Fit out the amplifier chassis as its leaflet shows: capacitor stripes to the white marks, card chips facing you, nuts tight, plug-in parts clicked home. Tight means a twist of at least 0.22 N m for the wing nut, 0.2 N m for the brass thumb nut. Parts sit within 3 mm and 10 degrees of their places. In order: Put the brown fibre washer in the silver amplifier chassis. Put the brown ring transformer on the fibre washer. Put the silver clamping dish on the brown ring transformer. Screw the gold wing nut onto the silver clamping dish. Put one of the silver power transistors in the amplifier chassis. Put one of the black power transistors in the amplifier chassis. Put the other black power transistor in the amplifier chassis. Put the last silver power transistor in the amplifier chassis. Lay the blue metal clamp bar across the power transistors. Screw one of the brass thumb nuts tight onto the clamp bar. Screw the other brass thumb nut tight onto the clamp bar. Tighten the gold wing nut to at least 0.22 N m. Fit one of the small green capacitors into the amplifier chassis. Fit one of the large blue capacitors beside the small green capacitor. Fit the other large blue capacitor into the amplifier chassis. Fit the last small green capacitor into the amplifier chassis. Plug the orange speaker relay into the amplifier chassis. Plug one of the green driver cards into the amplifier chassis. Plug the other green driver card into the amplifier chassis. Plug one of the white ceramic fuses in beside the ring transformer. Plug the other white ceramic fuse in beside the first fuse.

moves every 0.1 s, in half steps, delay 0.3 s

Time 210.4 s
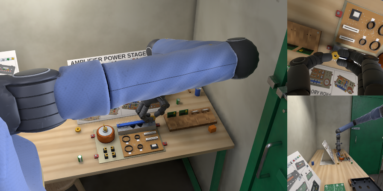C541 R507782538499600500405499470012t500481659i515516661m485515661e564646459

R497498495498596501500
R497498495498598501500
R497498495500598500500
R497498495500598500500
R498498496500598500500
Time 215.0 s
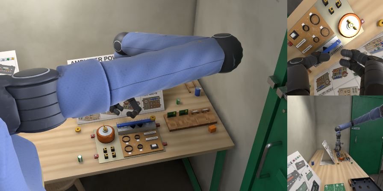C541 R471774534499600500404499528026t500475658i515524660m485523660e554652476

R426500490500394500500
R426500490500394500500
R427502492500394500500e458514548
R427504492502394499500e456510549
R425506493502396499500
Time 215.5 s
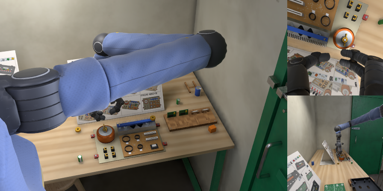C541 R452774533499600500422499437026t500475658i515524660m485523660e545657489

R426510490500396500500
R427514492500396500500
R432520492502400499500e452512545
R441528492502412499500e448498547
R450534493500430500500e457500537
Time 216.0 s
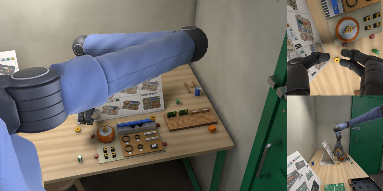C541 R433777531499600500507500400026t500475658i515524660m485523660e531661502

R472538495500458500500e476510518
R489536497501484502500e492516502
R498520496
R498504496501500502500
hold
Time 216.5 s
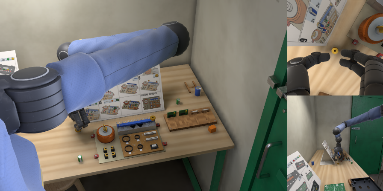C541 R422786530500600500563500423026t500475658i515524660m485523660e521663511

hold
R499510498
R500520500501500497500
R500524500
R499520498
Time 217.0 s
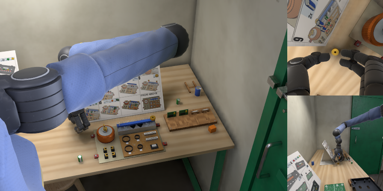C541 R421788530499600500564501423026t500475658i515524660m485523660e521664511

R501514497
R499508498
R499504498
hold
hold
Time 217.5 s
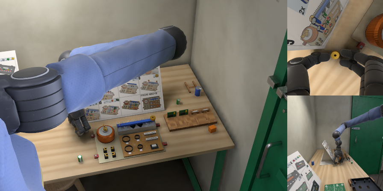C541 R422794530500600500564500423026t500475658i515524660m485523660e520666511

hold
R498496496500502500500t500505500i500495500m500495500
hold
R499496498500502500500m500495500
R499498498t500503500i500495500m500495500
Ri500495500m500495500
